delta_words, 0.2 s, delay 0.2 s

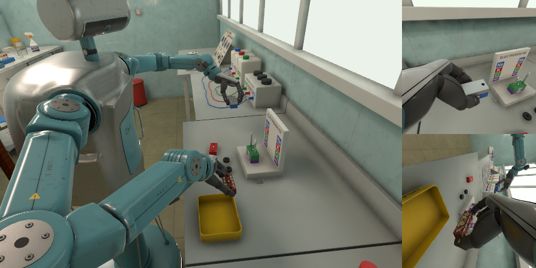R 50 456 488, 64 77 5, -7 0 100, 40, tips 15 10 125, 16 85 126, 7 45 63. L 112 395 913, 5 77 -64, -100 0 -8, 25, tips 14 -26 124, 21 -66 126, 4 -67 125. Base. Camera 561, -3 51 86, 100 6 0

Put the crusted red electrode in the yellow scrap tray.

R left 34 down 24 near 42 tipaway 0 close 15t501517498i501482498m500500500 L up 1 close 15t502484496i499512497m500505499 B500500500
